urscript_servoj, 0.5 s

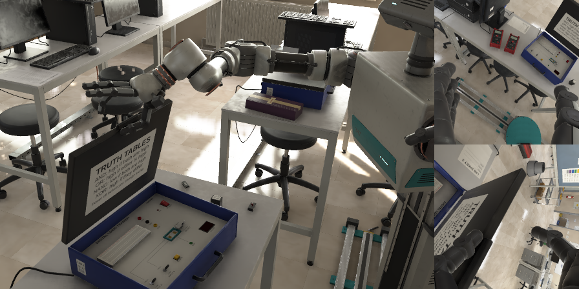R joints 92 16 -82 84 47 -68 59, 809 -24 439, 77 20 -60, 58 15 80, 64, tips 0 -41 141, 23 103 129, 0 41 143, -23 103 129. L joints 91 117 -33 126 -61 89 -66, 274 438 565, 73 -9 -68, -1 -99 13, 126, tips 0 76 145, 23 -74 147, 0 -74 147, -23 -74 147. Torso joints 777. Camera 737 996 944, -16 -86 -49, -99 16 4
servoj([1.6040, 0.2867, -1.4245, 1.4668, 0.8211, -1.1864, 1.0247]) # right
rq_move(125) # right
set_thumb([0.000, -0.041, 0.141]) # right
set_index([0.023, 0.103, 0.129]) # right
set_middle([0.000, 0.041, 0.143]) # right
set_ring([-0.023, 0.103, 0.129]) # right
servoj([1.5921, 2.0458, -0.5674, 2.1954, -1.0606, 1.5459, -1.1557]) # left
rq_move(0) # left
set_thumb([0.000, 0.076, 0.145]) # left
set_index([0.023, -0.074, 0.147]) # left
set_middle([0.000, -0.074, 0.147]) # left
set_ring([-0.023, -0.074, 0.147]) # left
set_torso([0.777])

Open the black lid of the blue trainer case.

servoj([1.6200, 0.2851, -1.4259, 1.1962, 0.8440, -1.0049, 0.8716]) # right
rq_move(126) # right
set_thumb([0.000, -0.040, 0.141]) # right
set_index([0.023, 0.103, 0.130]) # right
set_middle([0.000, 0.041, 0.142]) # right
set_ring([-0.023, 0.103, 0.130]) # right
servoj([1.5851, 2.0415, -0.5569, 2.1902, -1.0594, 1.5502, -1.1538]) # left
set_torso([0.775])
